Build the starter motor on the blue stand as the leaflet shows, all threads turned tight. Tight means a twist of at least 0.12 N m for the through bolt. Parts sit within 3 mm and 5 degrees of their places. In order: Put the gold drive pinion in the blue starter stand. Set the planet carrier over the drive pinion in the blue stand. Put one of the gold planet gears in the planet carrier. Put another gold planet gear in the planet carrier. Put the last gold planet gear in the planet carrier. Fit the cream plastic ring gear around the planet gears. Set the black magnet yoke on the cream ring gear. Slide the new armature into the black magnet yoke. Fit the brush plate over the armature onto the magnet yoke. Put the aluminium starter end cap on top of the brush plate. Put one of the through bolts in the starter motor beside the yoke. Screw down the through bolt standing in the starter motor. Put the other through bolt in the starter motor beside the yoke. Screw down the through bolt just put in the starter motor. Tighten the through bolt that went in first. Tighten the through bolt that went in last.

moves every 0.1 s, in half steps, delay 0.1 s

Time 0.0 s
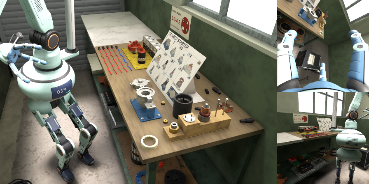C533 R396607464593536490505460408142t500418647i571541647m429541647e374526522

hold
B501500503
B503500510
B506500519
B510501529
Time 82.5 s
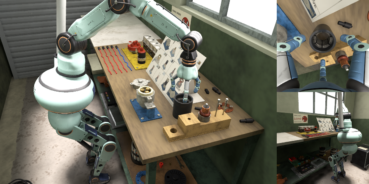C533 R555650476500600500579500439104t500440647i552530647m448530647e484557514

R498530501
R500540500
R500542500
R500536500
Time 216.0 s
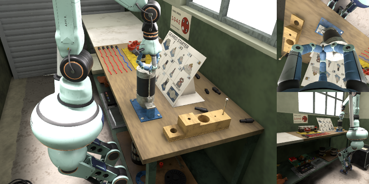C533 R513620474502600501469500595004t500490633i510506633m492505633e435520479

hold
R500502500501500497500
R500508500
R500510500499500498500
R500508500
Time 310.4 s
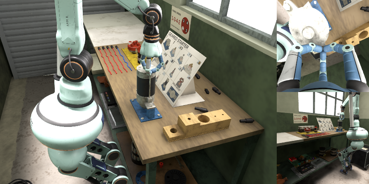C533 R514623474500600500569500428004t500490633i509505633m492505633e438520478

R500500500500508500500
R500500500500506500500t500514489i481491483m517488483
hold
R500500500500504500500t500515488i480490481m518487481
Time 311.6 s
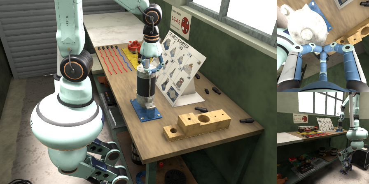C533 R514623474500600500562500422005t500490633i510505633m492506633e437520479

R500500500500506500500
hold
R500500500500504500500
R500500500500504500500
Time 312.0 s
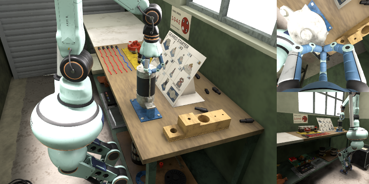C533 R514623474500600500560500420005t500490633i510505633m492506633e437520479

R500500500500504500500
R500500500500504500500
R502500499500504500500
hold
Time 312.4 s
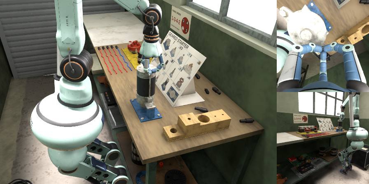C533 R514623474500600500559500419005t500490633i510504633m492506633e437520479

Rt500518485i475490476m521484477
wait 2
Rt500510493i486494490m512491490
R500496500t500500499i499500500m501500500
R500490500t500498500i502501500m498501500
R500484500500500500500t500495500i504502500m496502500
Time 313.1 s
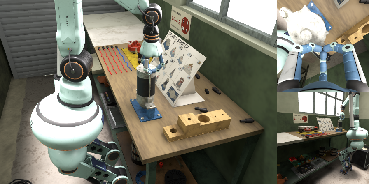C533 R514623474500600500558500419005t500489633i510504634m492506634e437520479

R498482505500488500500i504502500m495503500
R495484513498476501500t500497500i502502500m496501500
R489488535500470500500
R482494555500468500500m499499499
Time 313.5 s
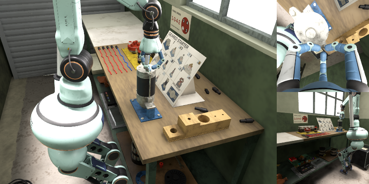C533 R513619476500600500567500426014t500485633i513506633m488508633e435520478

R475498569500470500500
R472500577500470500500t500501500
R476502576503470501500
R480504565503468501500
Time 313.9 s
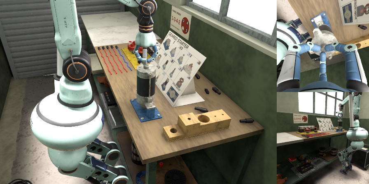C533 R508619491500600499583499444013t500485633i513507633m487507632e431520474

R485512541501470502500
R492516523500472500500
R498516510502482499500
R499514503t500505500i495498499m504498500
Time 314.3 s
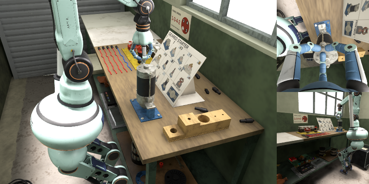C533 R505621499500600499593499463013t500486633i513507633m487507632e433520471

R499512498
R502508499t500505500i495498500m504498500
R500504500t500505500i496497500m504497500
Rt500500499i500500499m504497500
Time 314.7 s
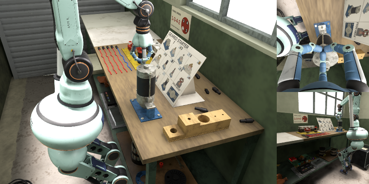C533 R505623500500600500593500464005t500490633i509506633m491506633e434520471

Rt500504497i495496496m505497496
Rt500510491i486491487m514492487
Rt500517486i478488479m520488479
Rt500518485i477487477m522487477
hold
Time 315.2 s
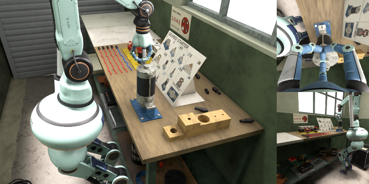C533 R505623499500600500593500464005t500490633i509506633m491505633e434520471

Ri478486477
hold
R499500498500508500500
R499500498500514500500
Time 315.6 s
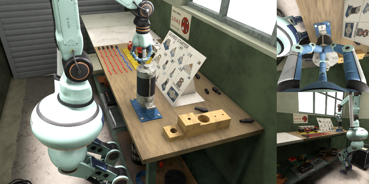C533 R505623500500600500593500464004t500490633i508506633m491505633e434520471

R499500498500516500500
R499500498500516500500
R499500498500518500500m523489476
R499500498500518500500
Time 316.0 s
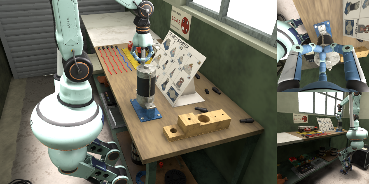C533 R505623500500600500589500454004t500490633i508506633m491504633e434520471

R499500498500524500500
R499500498500530500500
R499500498500532500500
R499500498500532500500
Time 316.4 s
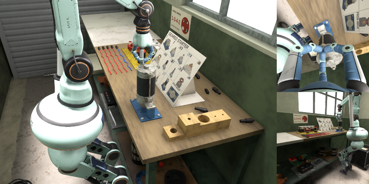C533 R505623500500600500580500439004t500490633i508506633m491505633e434520471

R499500498500534500500
R499500498500534500500
R499500498500532500500
R499500498500532500500
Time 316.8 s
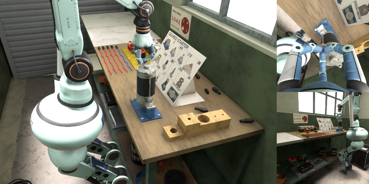C533 R505623500500600500562500422004t500490633i508506633m491505633e434520471

R499500498500534500500
R499500498500532500500
R499500498500522500500
R499500498500514500500
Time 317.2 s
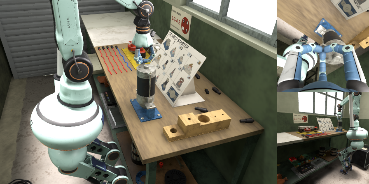C533 R505623500500600500542500409004t500490633i508506633m491505633e434520471

R499500498500510500500
R499500498500508500500t500517486i479485477m524489475
R499500498500508500500
R499500498500510500500
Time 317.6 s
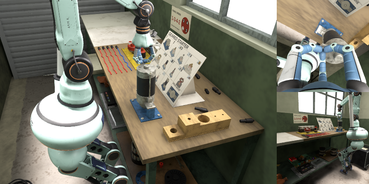C533 R505623500500600500536500407004t500490633i508506633m491504633e434520471

R499500498500514500500
R499500498500520500500
R499500498500524500500
R499500498500522500500
